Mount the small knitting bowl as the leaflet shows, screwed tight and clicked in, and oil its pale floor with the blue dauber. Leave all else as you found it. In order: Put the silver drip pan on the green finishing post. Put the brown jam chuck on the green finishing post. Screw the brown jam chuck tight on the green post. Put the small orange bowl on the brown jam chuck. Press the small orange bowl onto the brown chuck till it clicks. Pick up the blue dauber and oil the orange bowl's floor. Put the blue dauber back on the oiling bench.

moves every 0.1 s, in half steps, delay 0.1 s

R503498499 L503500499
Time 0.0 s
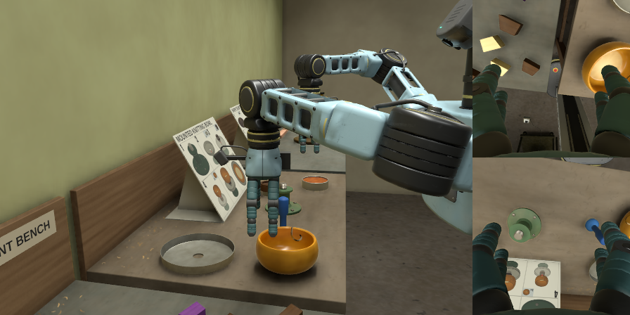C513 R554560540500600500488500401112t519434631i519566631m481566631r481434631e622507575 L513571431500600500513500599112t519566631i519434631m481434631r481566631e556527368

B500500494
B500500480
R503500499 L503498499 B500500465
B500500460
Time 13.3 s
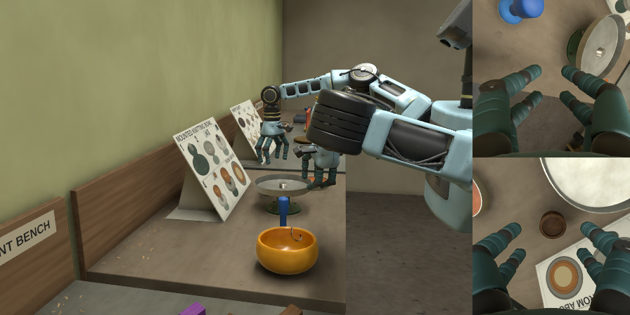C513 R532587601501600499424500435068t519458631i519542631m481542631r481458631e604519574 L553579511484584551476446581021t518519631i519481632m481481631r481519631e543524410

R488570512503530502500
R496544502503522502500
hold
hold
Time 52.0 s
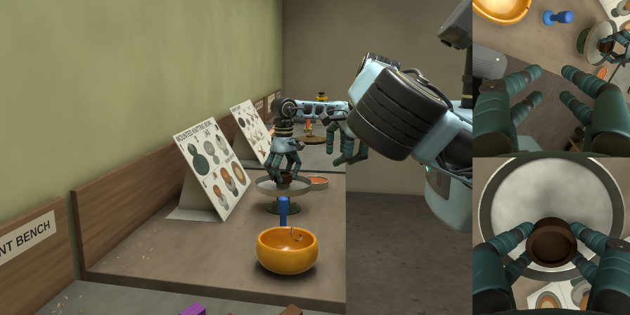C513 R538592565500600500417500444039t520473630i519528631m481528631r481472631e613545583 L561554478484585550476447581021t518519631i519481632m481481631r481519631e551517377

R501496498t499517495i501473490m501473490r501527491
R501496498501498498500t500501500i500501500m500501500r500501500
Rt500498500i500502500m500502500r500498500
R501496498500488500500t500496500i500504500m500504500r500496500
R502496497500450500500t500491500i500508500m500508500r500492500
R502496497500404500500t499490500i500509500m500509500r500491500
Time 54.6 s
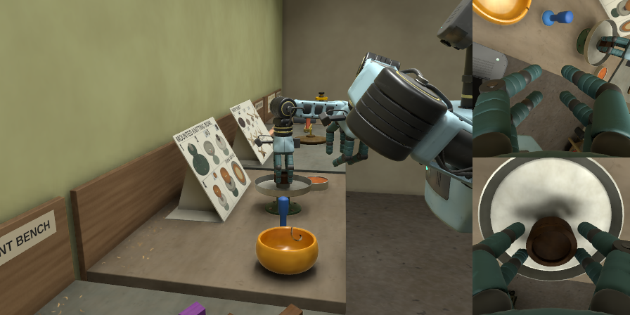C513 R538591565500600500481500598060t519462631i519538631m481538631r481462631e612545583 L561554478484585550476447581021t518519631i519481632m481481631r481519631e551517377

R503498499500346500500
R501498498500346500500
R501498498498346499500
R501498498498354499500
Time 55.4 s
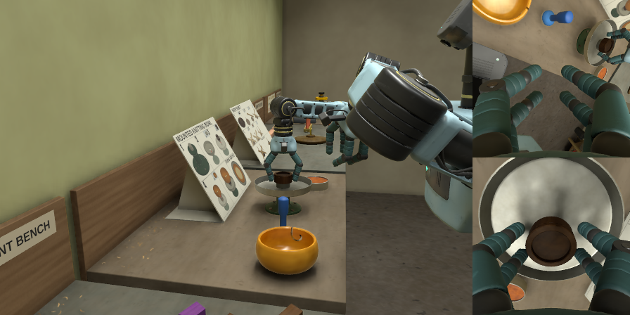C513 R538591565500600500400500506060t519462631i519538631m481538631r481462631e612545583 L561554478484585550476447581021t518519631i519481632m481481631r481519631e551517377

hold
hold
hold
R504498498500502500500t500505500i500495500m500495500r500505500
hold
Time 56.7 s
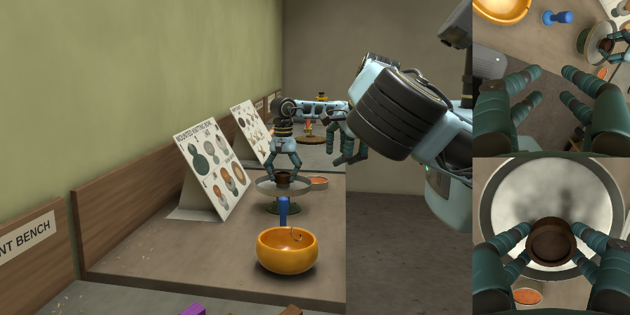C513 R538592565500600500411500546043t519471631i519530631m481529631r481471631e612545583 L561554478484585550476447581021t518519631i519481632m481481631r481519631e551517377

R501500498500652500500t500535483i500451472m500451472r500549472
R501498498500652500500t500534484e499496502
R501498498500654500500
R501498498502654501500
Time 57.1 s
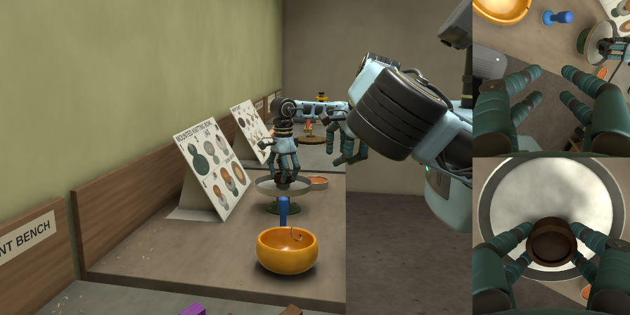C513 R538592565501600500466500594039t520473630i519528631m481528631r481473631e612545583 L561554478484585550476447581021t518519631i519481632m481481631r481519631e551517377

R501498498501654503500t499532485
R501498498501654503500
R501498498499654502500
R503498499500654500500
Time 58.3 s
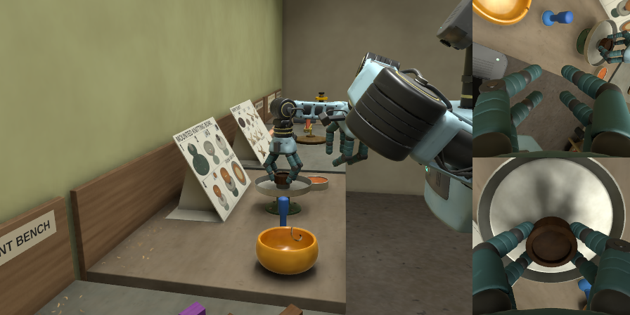C513 R538592565500600500578500438039t520473630i519528631m481528631r481473631e612545583 L561554478484585550476447581021t518519631i519481632m481481631r481519631e551517377

R504498498500654500500
R504498498500646500500e497496501
R504498498501606498500
hold
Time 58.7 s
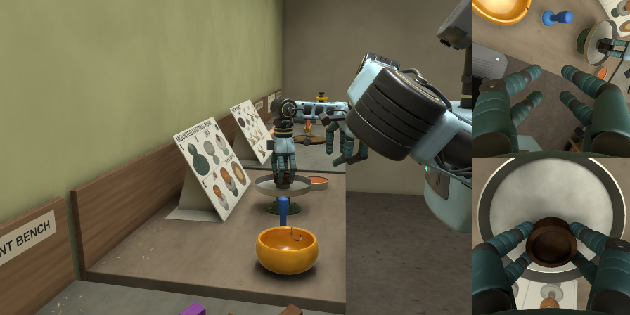C513 R538592565500600500501500400038t520474630i519527631m481528631r481473631e613545583 L561554478484585550476447581021t518519631i519481632m481481631r481519631e551517377

R501498498501526498500t498531486i501453472m501452471r501547472
hold
hold
hold
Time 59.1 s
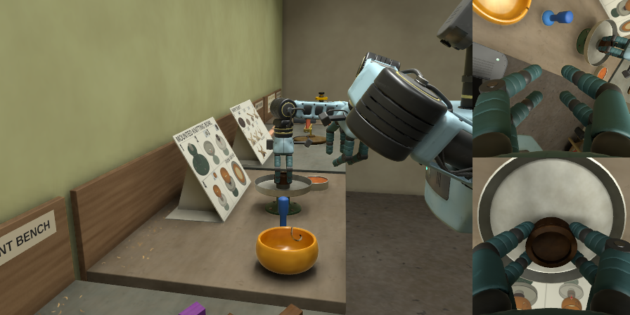C513 R538592565500600500490500400038t520474630i519528631m481528631r481473631e613545583 L561554478484585550476447581021t518519631i519481632m481481631r481519631e551517377

R501498498500522500500
R501498498500542500500
R501498498500558500500
R501498498501560498500i501453472m501452471r501547472
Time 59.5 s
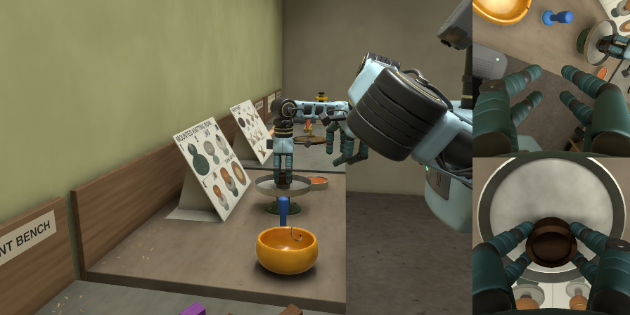C513 R538592565500600500473500404038t520474630i519528631m481528631r481473631e613545583 L561554478484585550476447581021t518519631i519481632m481481631r481519631e551517377

R501498498501546498500i501453472m501452471r501547472
Ri501453472m501452471r501547473
Ri501453472m501452471r501547472
Rt498531487i501453472m501452472r501547473
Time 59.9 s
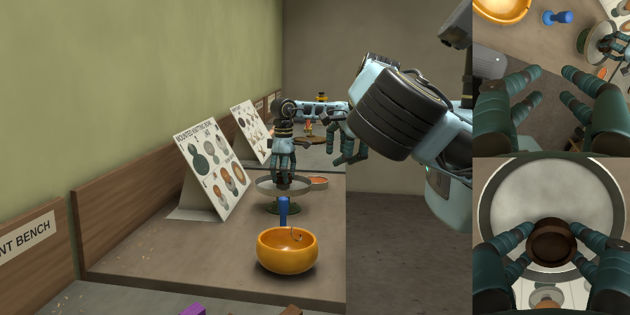C513 R538592565500600500456500410038t520474630i519528631m481528631r481473631e612545583 L561554478484585550476447581021t518519631i519481632m481481631r481519631e551517377

Ri501453472m501452472r501547473
Ri501453472m501452471r501547472
R501498498500510500500i501453472m501452471r501547472
R501498498500526500500i502453472m502452471r502547472
R501498498500540500500i502453472m502452471r502547472
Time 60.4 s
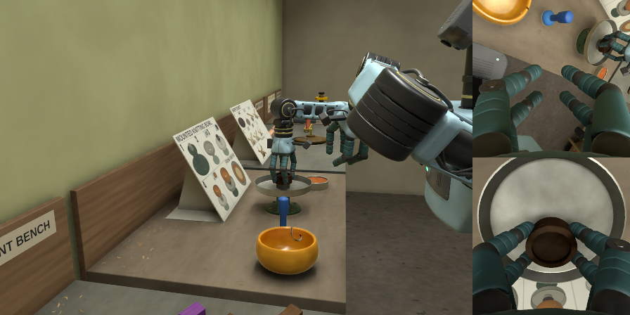C513 R538592565500600500454500411038t520474630i519528631m481528631r481473631e613545583 L561554478484585550476447581021t518519631i519481632m481481631r481519631e551517377

R501498498501550498500i502453472m502452471r502547472
R501498498501544498500i502453472m502452471r502547472
Ri502453472m502452471r502546473
Ri502453472m502452471r502546473
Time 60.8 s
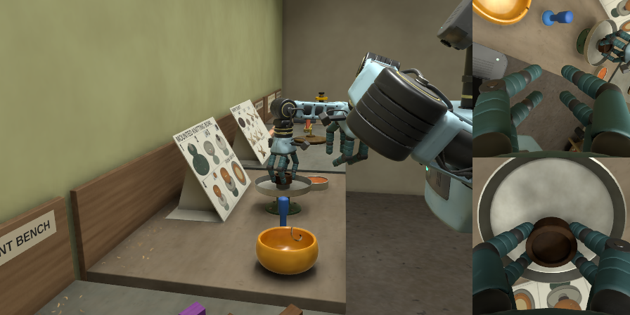C513 R538592565500600500435500424038t519473630i519527631m481528631r481473630e612545583 L561554478484585550476447581021t518519631i519481632m481481631r481519631e551517377

Ri502454472m502452471r502546473
Ri502454472m502452471r502546473
Ri502454473m502452471r502546473
Rt500525491i502462482m502461481r502537482 L501496494
R501498498500514500500t500509498i501486496m501485496r501514496 L503486483
Rt500499500i500501500m500501500r500499500 L505470468
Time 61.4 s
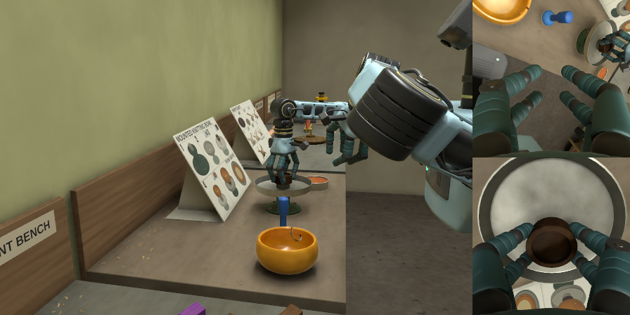C513 R538592565500600500434500425039t519473630i519528631m481528631r481473630e612545583 L561553478484585550476447581021t518519631i519481632m481481631r481519631e552517376

Rt500497500i500503500m500503500r500497500 L508452447
R502494497t500496500i500504500m500505500r500495500 L511436430
R502476497t500491500i500509500m500509500r500490500 L514422416
R502456492502500501500t500491500i500509500r500490500 L514414409
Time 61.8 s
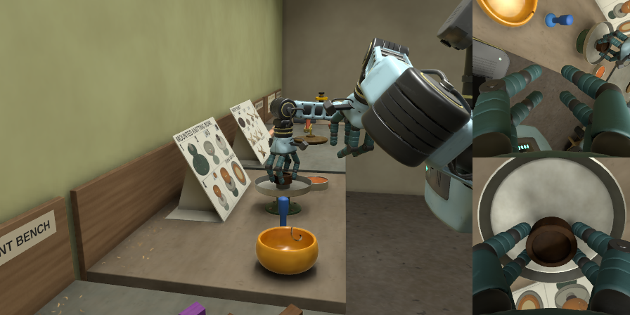C513 R538592565500600500431500428047t519469630i519532631m481532631r481469631e612545583 L562546470484585551476447581021t518519631i519481632m481481631r481519631e555517371

R501442463502490501500t500494500i500506500m500505500r500493500 L514410404
R499440430502480501500t500499500i500502500m500501500r500498500 L515410402
R497452394503472499500t500501501 L516410401
R496464372503468499500e443484474 L515412402
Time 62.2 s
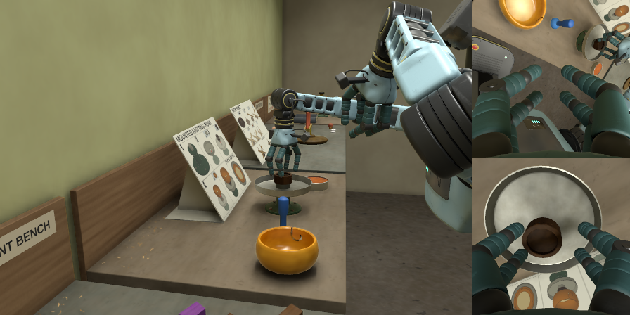C513 R538583559500600501435500424061t519462630i519539631m481538631r481461631e610544583 L564532455484585551476447581021t518519631i519481632m481481631r481519631e562519360

R497478359503466499500e439486469 L514418409
R496484356502466501500e431482460 L512426419
R499490356502466501500e426490452 L512440435
R498492357502466501500e425494447 L509454452
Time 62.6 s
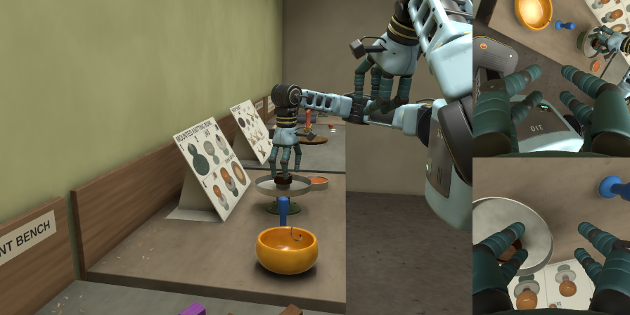C513 R537580537500600503450502413060t519462631i519539631m481538631r481461631e601541578 L566519440484584551476446581021t518519631i519481632m481481631r481519631e569519353

R498496357501466498500e420492435 L505470471
R497498355501466498500e423480430 Le507498495
R497502355501466498500e425472419 L503494495
R497502355502466501500e431472416
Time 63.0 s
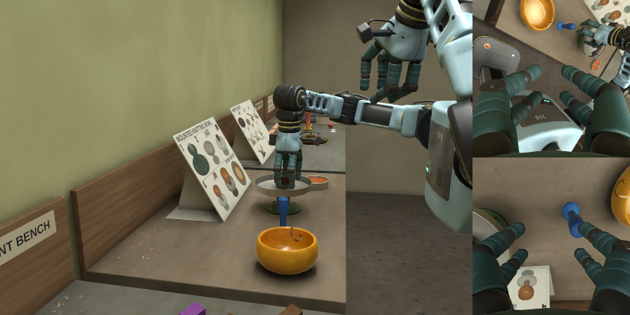C513 R536579513500600504468504405060t519462631i519539631m481538631r481461631e588539568 L566514436484585551476447581021t518519631i519481632m481481631r481519631e570519352

R499506356502466501500
R498508357502466501500
R498510357500466500500
R498514357500466500500
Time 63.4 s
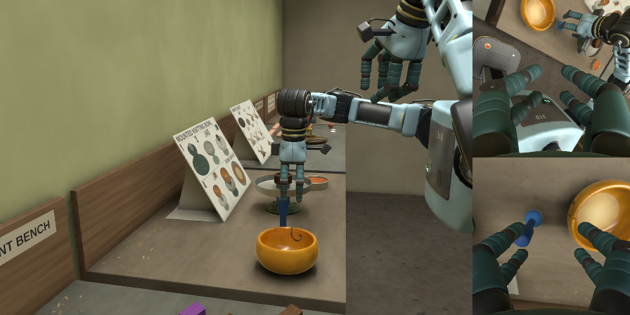C513 R535580487499600506489506401060t519462631i519539631m481538631r481461631e574535549 L566514435484585550476447581021t518519631i519481632m481481631r481519631e571519352

R498518357501466498500
R497524362503466499500
R497530371503466499500
R498536385502466501500
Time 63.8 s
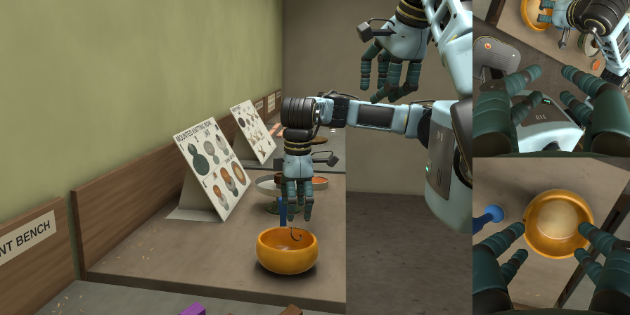C513 R534583467499600508506508400060t519462631i519539631m481538631r481461631e569535534 L566514435484585550476447581021t518519631i519481632m481481631r481519631e571519352

R499542414500466500500
R500542444500468500500
R500530472500478500500
hold
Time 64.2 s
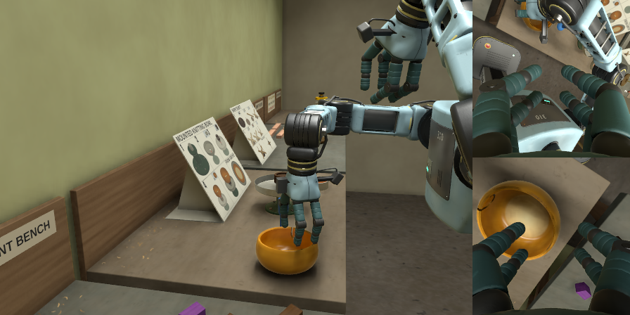C513 R534590453499600509524509403060t519462631i519539631m481538631r481461631e567538518 L566514435484585551476447581021t518519631i519481632m481481631r481519631e571519352

hold
R502500501499498502500
hold
hold
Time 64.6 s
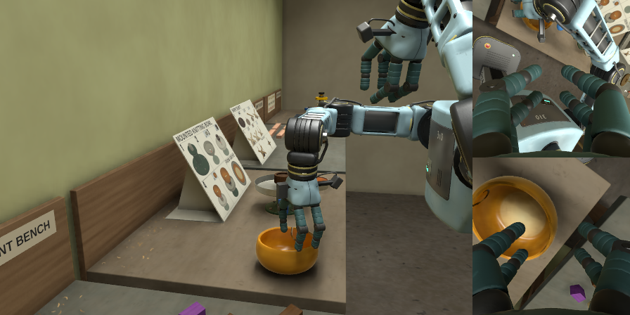C513 R533591452498600509527509404060t519462631i519539631m481538631r481461631e567539517 L566514435484585551476447581021t518519631i519481632m481481631r481519631e571519352

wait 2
R502500504 L504500505
L505500507
R502500504
R502500504
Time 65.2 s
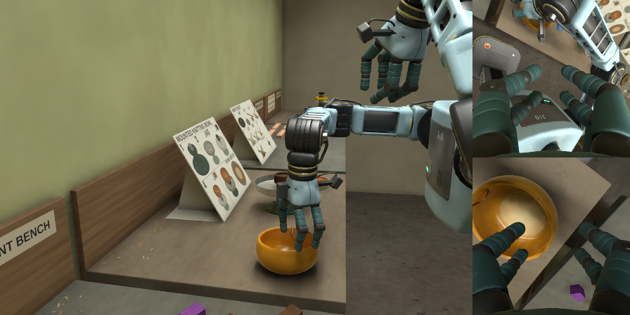C513 R533591452498600509527509404060t519462631i519539631m481538631r481461631e567539517 L566514436484585551476447581021t518519631i519481632m481481631r481519631e571519352

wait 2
Rt500502500i500497500m500498500r500503500
Rt500512500i500488500m500488500r500512500
Ri500488500r500512500
Rt500512500i500488500m500488500r500512500
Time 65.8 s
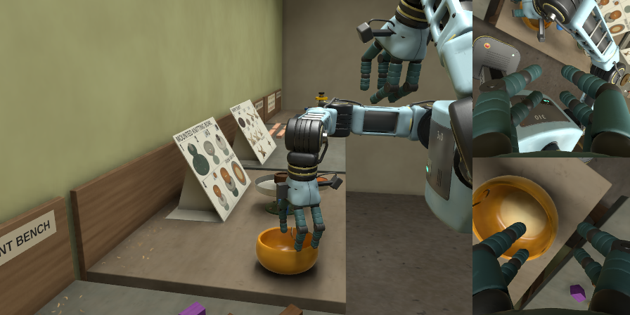C513 R533591452498600509527509404048t519469631i519533631m481533631r481467631e567539517 L567514436484585551476447581021t518519631i519481632m481481631r481519631e571518352

Rt500506499i500492499m500492499r500508499
Rt500502500i500499500m500499500r500501500
Rt500506498i500493498m500492498r500507498
Rt500518494i500475491m500475490r500525491
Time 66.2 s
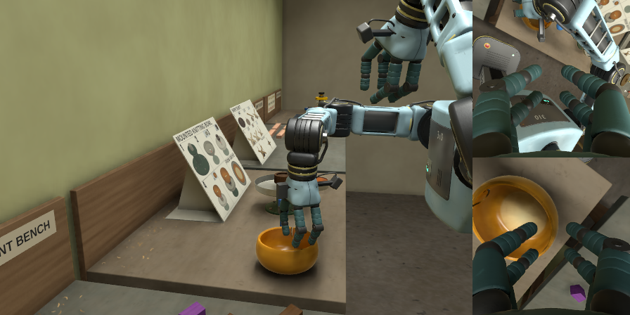C513 R533591452498600509527509404032t519477631i519525631m481525631r481475630e567539517 L567514436484585551476447581021t518519631i519481632m481481631r481519631e571518352

Rt500501500i500499500m500499500r500501500
Ri500504502m500504502r500496502
hold
Rm500506502
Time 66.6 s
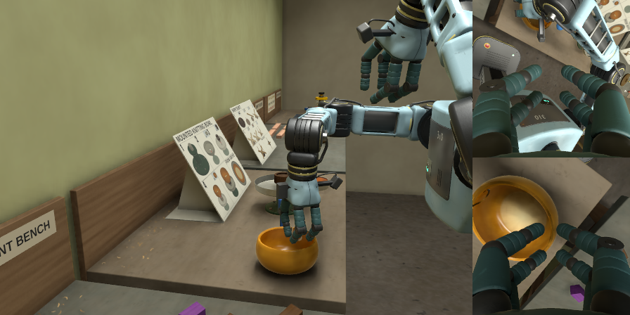C513 R533591452498600509527509404022t519480630i519519630m481518630r481481630e567539517 L567514436484585551476447581021t518519631i519481632m481481631r481519631e571518352

hold
R503512502
R503530502
R502546504
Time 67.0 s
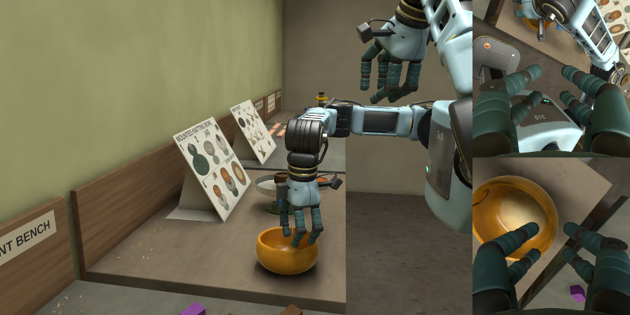C513 R533592452498600509527509404027t519479631i519522631m481522631r481478631e567539517 L567514436484585551476447581021t518519631i519481632m481481631r481519631e571518352

R502556504
R503556502
R503550502
R503536502
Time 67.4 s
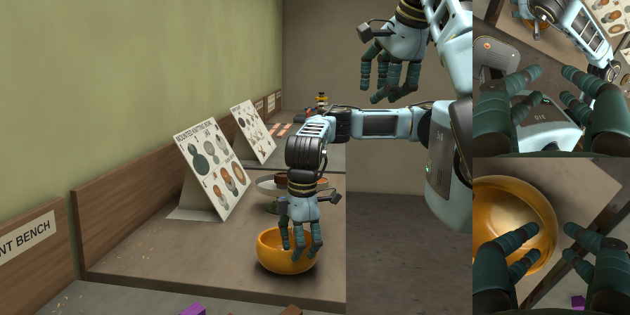C513 R533601453498600509527509404027t519479631i519522631m481522631r481478631e566543518 L566514436484585551476447581021t518519631i519481632m481481631r481519631e571518352

hold
hold
hold
hold
